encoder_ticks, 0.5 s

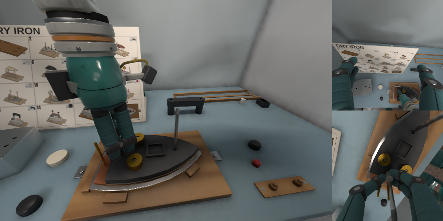R joints 114 25 -102 102 -77 60 66, 346 55 66, -4 0 -100, -88 -47 4, 6, tips 0 -11 146, 12 11 146, -12 12 147. L joints 116 69 -68 99 -88 89 -32, 539 182 403, 50 -6 -86, -1 -100 6, 126, tips 0 75 145, 12 -74 147, -12 -74 147. Torso joints 473. Base. Head -8 32. Camera 196 -12 226, 84 -12 -53, -14 -99 0
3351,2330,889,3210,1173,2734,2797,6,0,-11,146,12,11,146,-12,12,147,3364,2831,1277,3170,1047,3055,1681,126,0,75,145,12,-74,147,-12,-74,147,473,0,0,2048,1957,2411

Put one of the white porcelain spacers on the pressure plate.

3351,2330,889,3210,1173,2734,2797,25,0,-22,146,12,21,146,-12,21,147,3364,2831,1278,3171,1047,3055,1681,126,0,75,145,12,-74,147,-12,-74,147,473,0,0,2048,1956,2410
